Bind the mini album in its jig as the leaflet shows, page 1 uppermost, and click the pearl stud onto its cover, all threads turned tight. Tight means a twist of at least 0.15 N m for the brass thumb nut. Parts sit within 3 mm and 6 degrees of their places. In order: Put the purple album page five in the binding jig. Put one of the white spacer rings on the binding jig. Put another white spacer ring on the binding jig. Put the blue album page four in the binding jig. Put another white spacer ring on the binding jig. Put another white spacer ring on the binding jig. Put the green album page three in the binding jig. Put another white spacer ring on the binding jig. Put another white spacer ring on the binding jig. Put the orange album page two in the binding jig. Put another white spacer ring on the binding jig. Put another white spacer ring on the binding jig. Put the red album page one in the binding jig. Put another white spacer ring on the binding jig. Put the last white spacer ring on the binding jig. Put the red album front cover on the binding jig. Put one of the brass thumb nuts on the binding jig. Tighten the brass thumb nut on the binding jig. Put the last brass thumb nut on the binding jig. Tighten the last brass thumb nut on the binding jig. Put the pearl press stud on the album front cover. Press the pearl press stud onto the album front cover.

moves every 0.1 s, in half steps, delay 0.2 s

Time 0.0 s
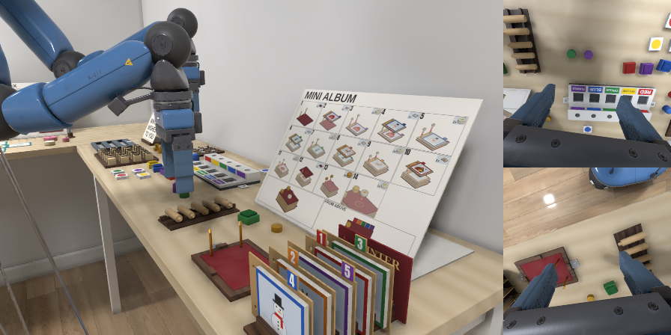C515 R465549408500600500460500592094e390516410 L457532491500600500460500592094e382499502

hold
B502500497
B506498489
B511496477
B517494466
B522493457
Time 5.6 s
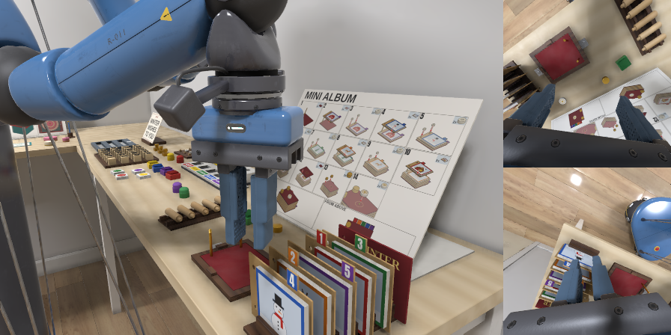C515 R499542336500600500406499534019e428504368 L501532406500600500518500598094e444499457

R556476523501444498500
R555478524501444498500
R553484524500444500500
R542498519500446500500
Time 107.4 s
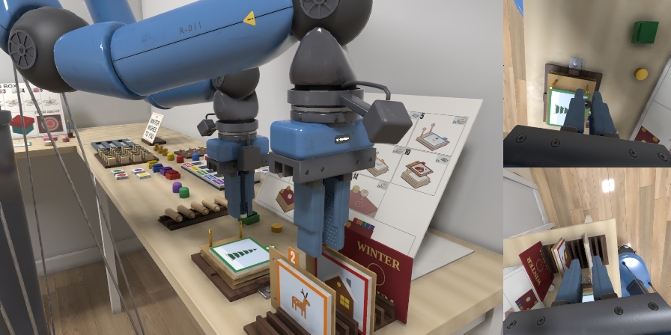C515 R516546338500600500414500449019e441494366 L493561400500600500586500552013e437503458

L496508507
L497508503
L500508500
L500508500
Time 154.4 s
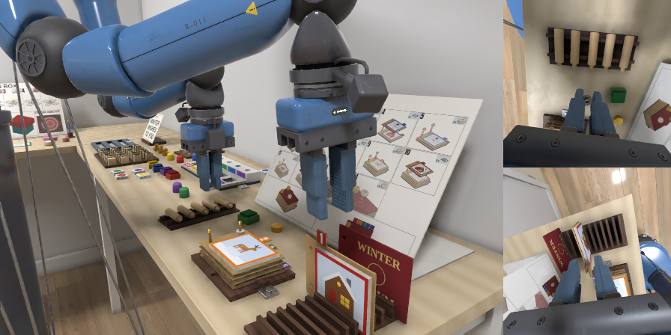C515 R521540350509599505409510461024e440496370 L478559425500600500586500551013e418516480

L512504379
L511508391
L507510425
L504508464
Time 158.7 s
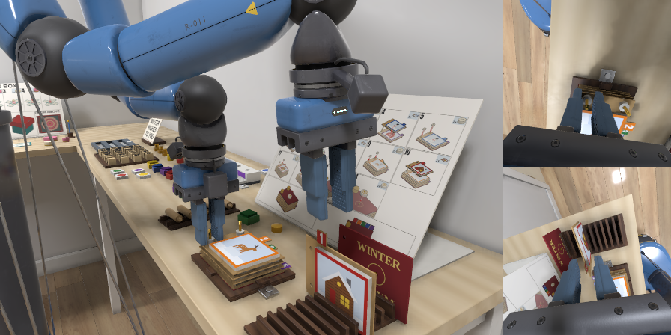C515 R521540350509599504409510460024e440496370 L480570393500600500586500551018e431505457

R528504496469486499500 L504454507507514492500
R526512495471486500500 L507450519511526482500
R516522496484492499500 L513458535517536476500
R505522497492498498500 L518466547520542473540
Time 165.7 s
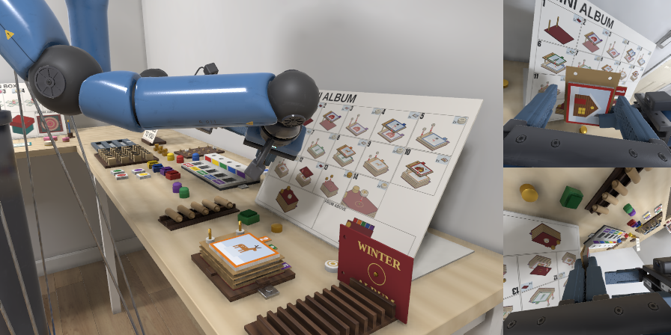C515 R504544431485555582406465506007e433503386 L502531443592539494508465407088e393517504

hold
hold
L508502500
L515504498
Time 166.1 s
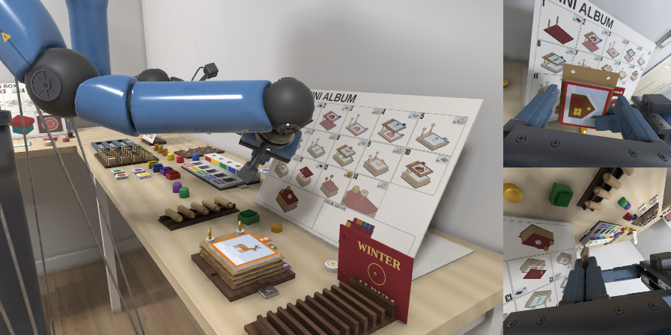C515 R502543432484552584408461506007e432504386 L502531443592539494508465407088e393517504

L515504498501502498500
L515504498
L513504500
L511504499
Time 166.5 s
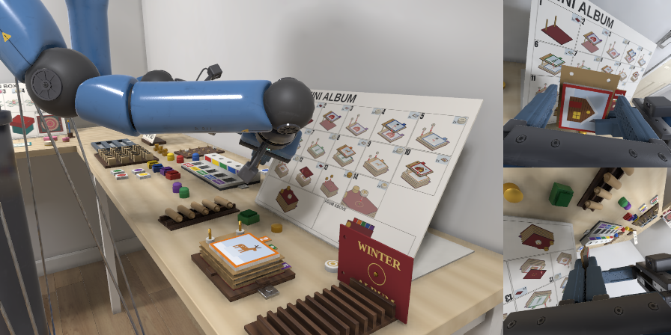C515 R502543432484552584408461506007e432504386 L505532443592538493508466406088e394517503

L506502500
L504502501499500502486
hold
hold
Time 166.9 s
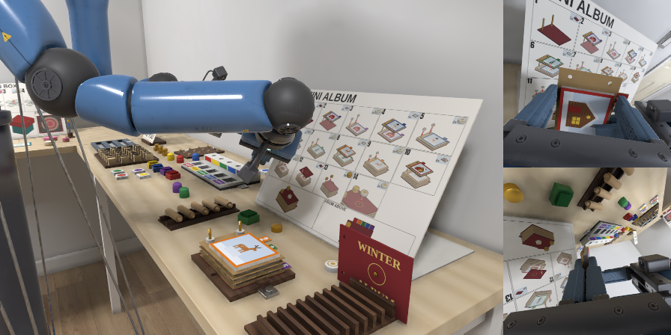C515 R502543432484552584408462506007e432504386 L507533443592538493507466406088e395517501

hold
hold
hold
R500500500500500500517
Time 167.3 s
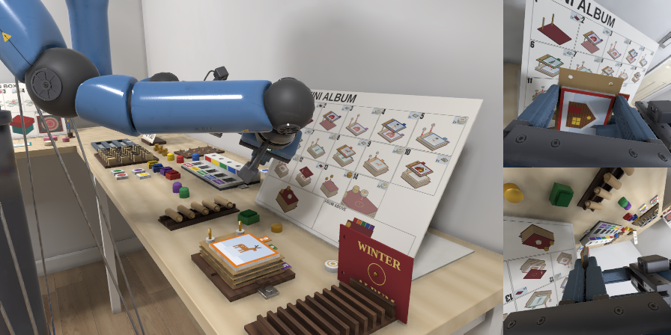C515 R502543432484552584408462506007e432504386 L507533443592539493508465406078e395517501

hold
hold
hold
hold
hold
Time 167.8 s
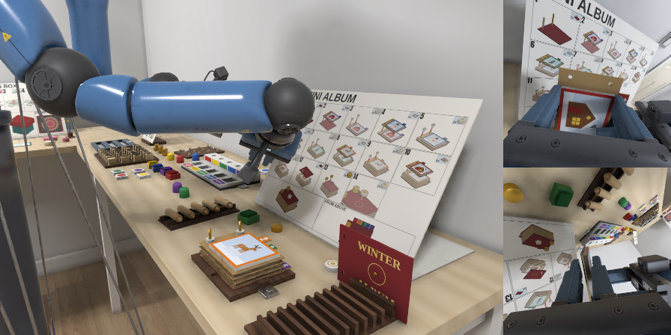C515 R502544432484552584408462506024e432504386 L507533443592539493508465406077e395517501

R498498499
R501492490 L497506510
R505486476499498498500 L494512519498498501500
R508478452492496493500 L492518519487486509500
R513474427483492487500 L491524508476474518500
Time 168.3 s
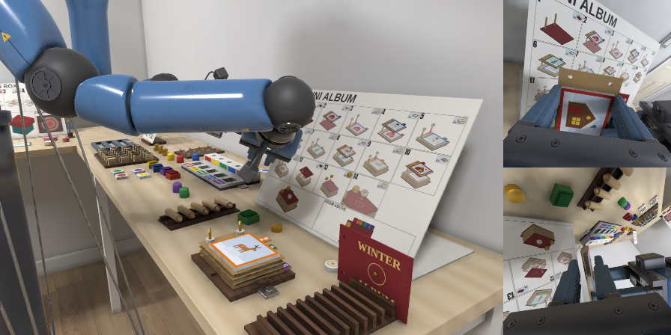C515 R503542430484552584408462506024e432504386 L507534445592539493508465407077e394517502

R521486400473486480500 L490526478470466525500
R526502381462480474500 L489524451469462528500
R527510372458478473500 L487524436468460530500
R529510373458476473500 L487524430468460530500
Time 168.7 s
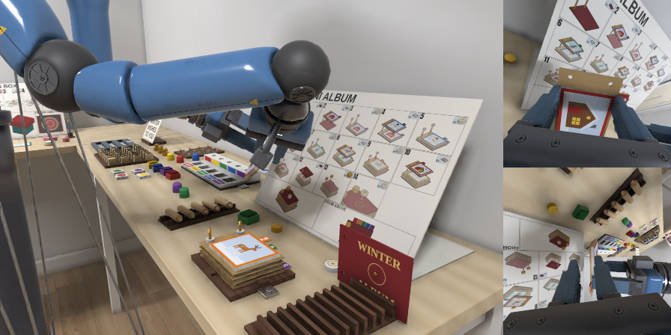C515 R506539412485567573403475504024e435502381 L505539443586552503532451419077e397518499

R529508373455476475500 L485524431469460528500
R527504370453474476500 L484522433469458528500
R527498370454474478500 L484522435469458528500
R527496370454474480500 L484522435471458529500
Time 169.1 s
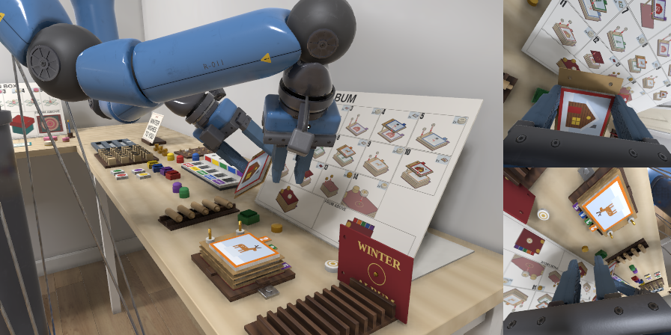C515 R513541383490589545401493491024e440497376 L502545428569571513566446447077e411517484

R528496375455474483500 L484522435473458530500
R527496385459474484500 L484522433473458530500
R521496412468480489500 L483522430475456530500
R512498445479488494500 L483520428475454530500
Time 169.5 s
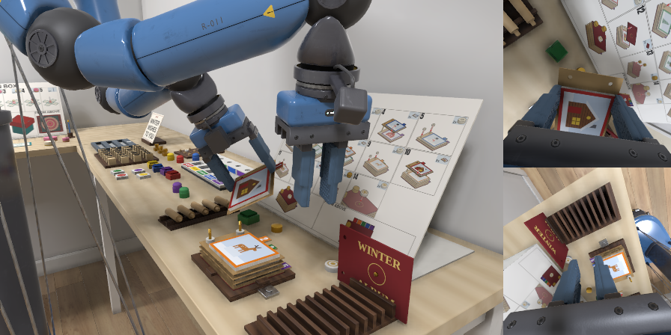C515 R519540356498599512404501472024e443493371 L498550413547587515588455484077e422512469

R505498474488494497500 L482518426475454528500
L483518428477456529500
R499500502 L485518437479458529500
L487520450480460527500
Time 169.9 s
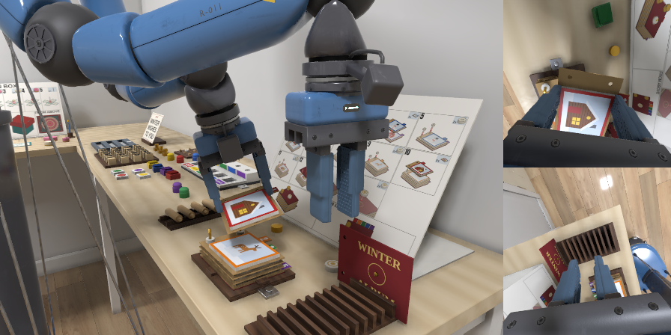C515 R521539345502600499407501464024e444492369 L494555397521597510594477523077e432504456

L492518471486468521500
L495512488490480512500
L497506497494492505500
hold
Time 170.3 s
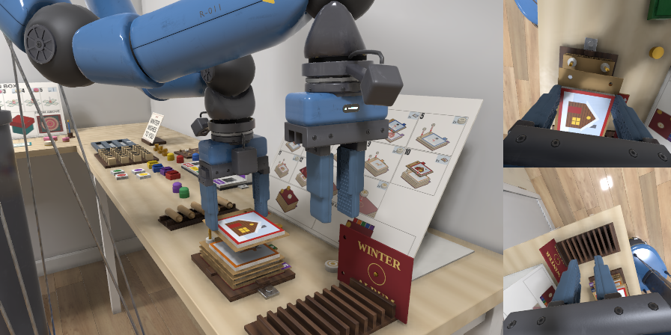C515 R521540345502600499407501464024e444492369 L492559388501600501587498550077e440496448

L499500502500500500500
hold
hold
hold
L496504507
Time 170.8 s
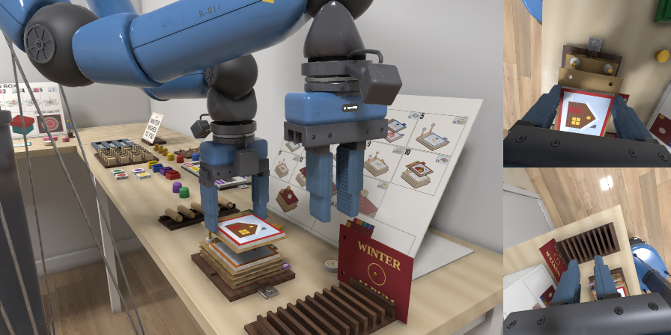C515 R521539345502600498407501464024e444492369 L492560388500600500586500552077e441496449

L490508514
L489510516501500498500
L492510512
L496510507
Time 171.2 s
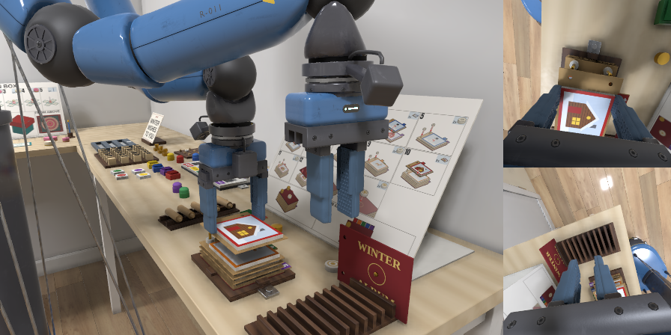C515 R521540345502600499407501464024e444492369 L491561389500600500586500552077e439498450

L500508500
L501506498
L500508500
L499518502
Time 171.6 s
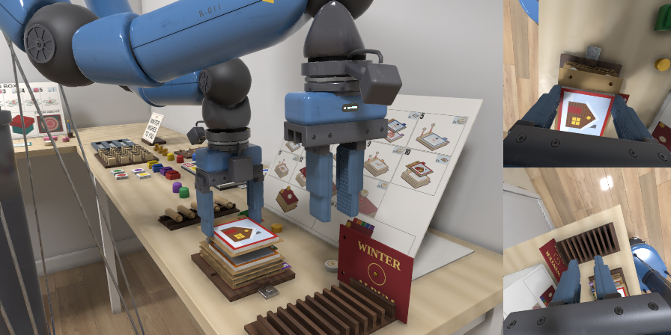C515 R521539345502600499407501464024e444492369 L490563391501600500586499552077e438499452

L499526502
L500518500
hold
hold
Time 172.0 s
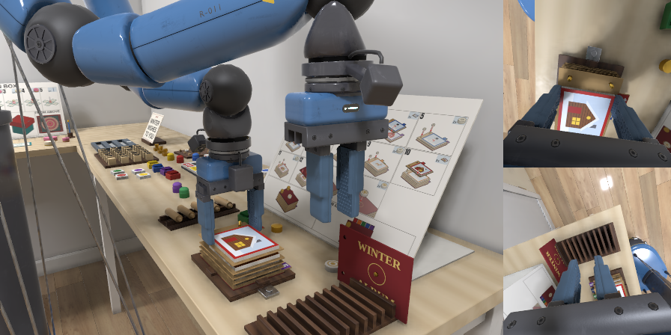C515 R521540345502600499407501464024e444492369 L490567391501600500586499552077e438499451

hold
L499500502500500500510
hold
hold
hold
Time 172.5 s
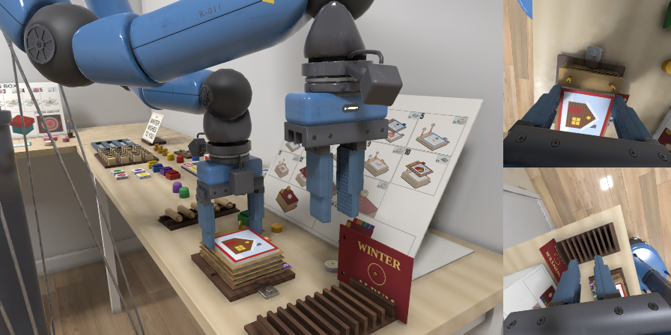C515 R521540345502600499407501464024e444492369 L490568391501600500586499552077e438499451

hold
hold
L500496500
L500486500
L499474504
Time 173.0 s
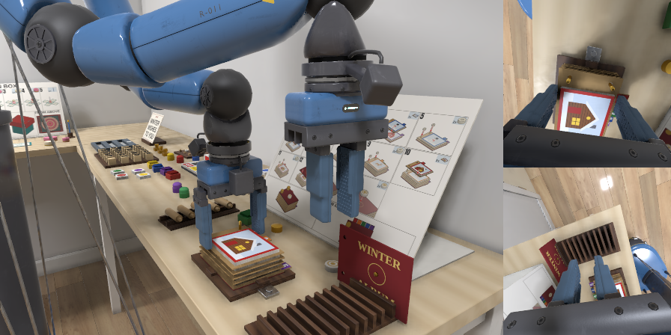C515 R521540345502600499407501464024e444492369 L490568391501600500586499552087e438499451

L493466525499492502500
L486466554499482502500
L478478589499480504500
L472490617501480504500
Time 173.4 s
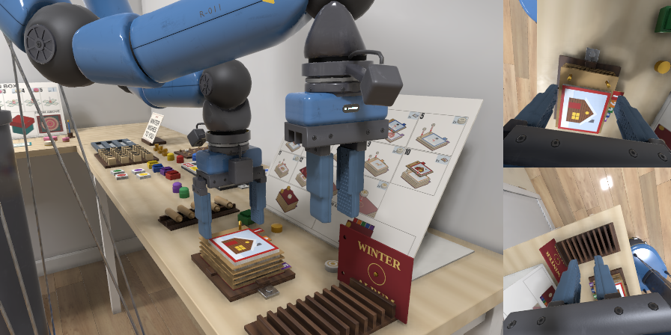C515 R521540345502600499407501464024e444492369 L490563393500600500584500554087e437501454

L469498628501482502500
L471502629501484502500
L471502627501486504500
L471502627501486504460
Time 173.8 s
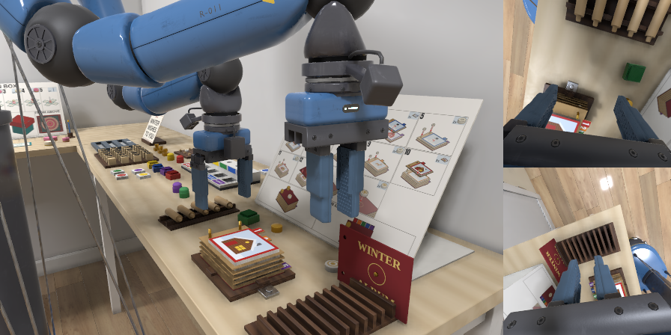C515 R521540345502600499407501464024e444492369 L484560416499600499576502565087e427511471

L471502627501486502460
L471502629501484502460
L469500628501484502500
L471500627501486502460
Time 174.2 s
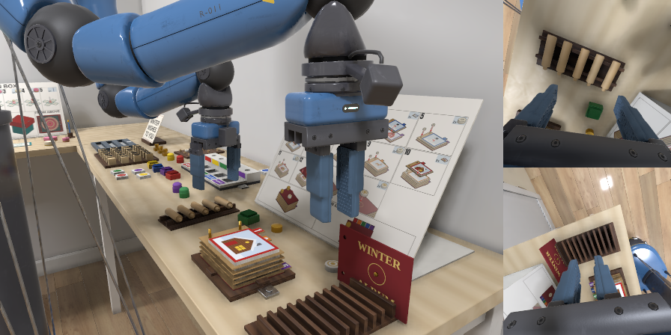C515 R521540345502600499407501464024e444492369 L478560444496600499568503573087e414517487

L471500629501486502460
L469498628503484503464
L469498627503484503500
L469500626501484502500
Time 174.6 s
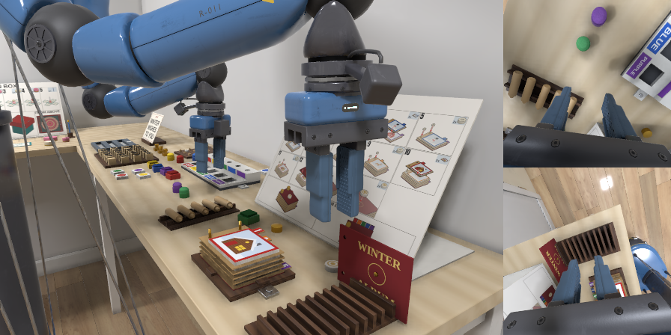C515 R521539345502600499407501464024e444492369 L472560472495600498559505581047e400518495

L468502626501484502500
L467502628504484501500
L465504627504484501500
L466504625504484501500
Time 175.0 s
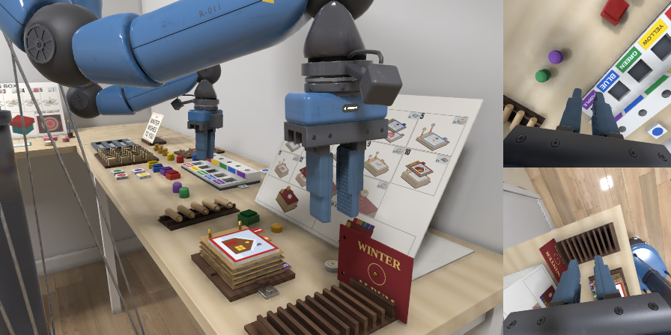C515 R521540345502600499407501464024e444492369 L465559500493600497548506587020e392517493

L466504625504486501500
L463506627502486501500
L459506626502484501500
L459504626504484499500
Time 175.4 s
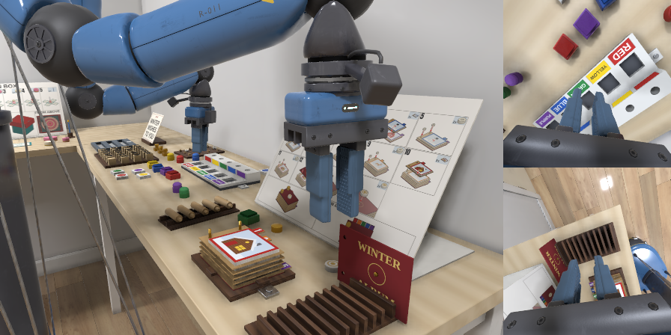C515 R521539345502600499407501464024e444492369 L458560527493600497538505592020e394518489

L459506626504486499500
L457506625504486499500
L455506625502486499500
L455506625502486499500
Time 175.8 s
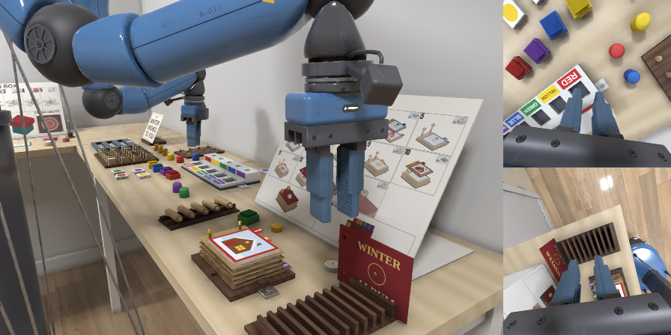C515 R521540345502600499407501464024e444492369 L449561554494600497527504596020e403518495

L455508625504484499500
L455514620505484497500
L459524611504482495500
L465530592504480495500
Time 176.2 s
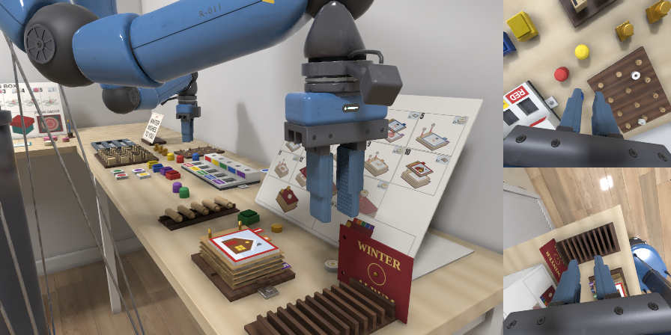C515 R521540345502600499407501464024e444492369 L439563582496600498516503599020e410516510

L478528554503484497500
L492522521502492499500
L499512504
hold
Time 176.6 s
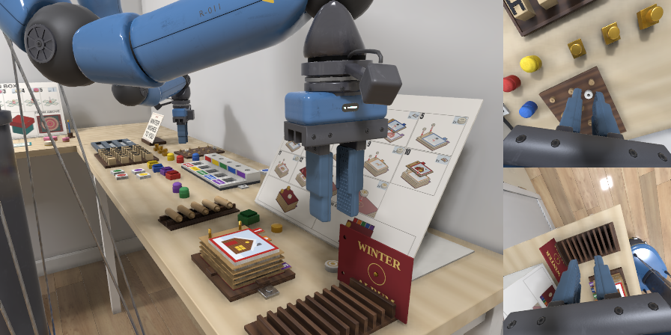C515 R521539345502600498407501464024e444492369 L432569600500600499503501600020e411513524

hold
hold
L499510502
L499520502
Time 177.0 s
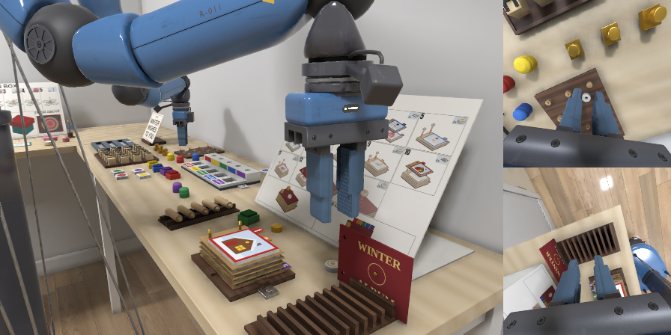C515 R521540345502600499407501464024e444492369 L432570601500600500502500600020e411513524

L500522500
L500520500
L500516500
L500510500
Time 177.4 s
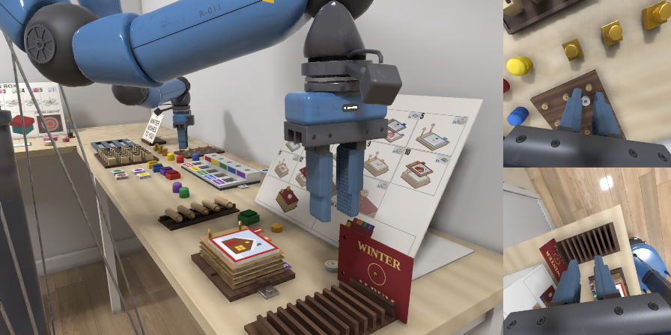C515 R521539345502600498407501464024e444492369 L432574601500600500502500600020e411513524

hold
L500502500500498500492
hold
hold
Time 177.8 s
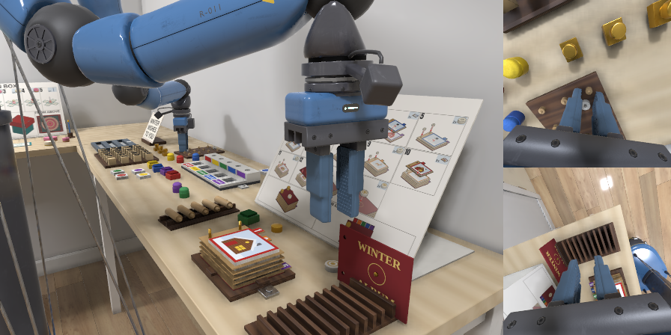C515 R521540345502600499407501464024e444492369 L432577601500600500502500600020e411512524

hold
L500498500
L500488500
L501474496500502500500
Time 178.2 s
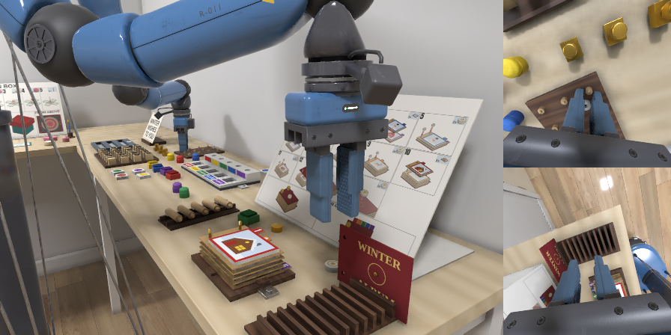C515 R521540345502600499407501464024e444492369 L432577601500600500501500600014e411512524

L505454483499508502500
L513440464499514504500
L524448432499518504500
L535464402497520503500
